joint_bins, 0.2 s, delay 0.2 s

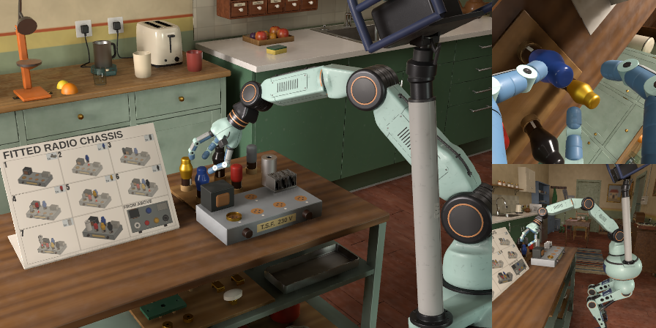R joints -20 33 67 24 39 -16, 651 321 144, 40 47 -79, 82 20 53, 60, tips 0 -38 146, 33 19 147, -33 19 147. Torso joints 153. Base. Camera -838 1166 854, 77 -51 -39, -55 -83 0

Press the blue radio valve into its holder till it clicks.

129 133 131 134 121 120 85 128 130 128 125 127 128 131 127 128 128 128 128 128
